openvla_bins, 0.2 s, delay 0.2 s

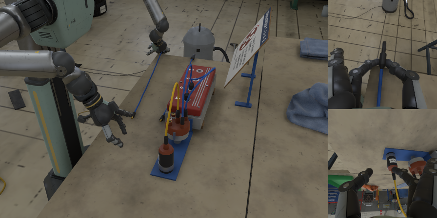R -143 93 1030, 48 73 48, 9 -58 81, 45, tips 0 -32 145, 23 100 131, 0 31 147, -23 100 131. L -12 -373 1997, 14 22 97, 98 10 -17, 8, tips 0 14 142, 23 -91 139, 0 -12 145, -23 -91 138. Base. Camera 1682, -1 -81 -59

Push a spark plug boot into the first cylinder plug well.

128 128 128 128 128 128 91 128 128 128 128 128 128 128 128 128 128 128 128 124 126 93 105 123 120 1 128 128 128 128 128 128 128 128 128 128 129 129 128 128 128
